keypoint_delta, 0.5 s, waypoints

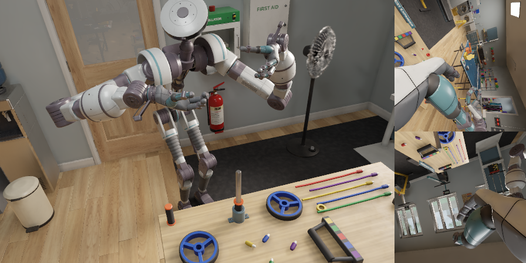R -37 413 854, 66 -43 -61, 73 54 41, 34, tips 21 31 153, 30 85 155, 6 85 154. L 191 387 1109, -90 -12 -43, -34 -43 83, 119, tips 21 14 152, 30 -130 154, 6 -130 154. Base. Camera 1774, -4 54 84, 100 8 0

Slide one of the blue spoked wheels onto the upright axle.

R533497457432594431433499431t500501500i500500499m500500500 L500500500 B500500500
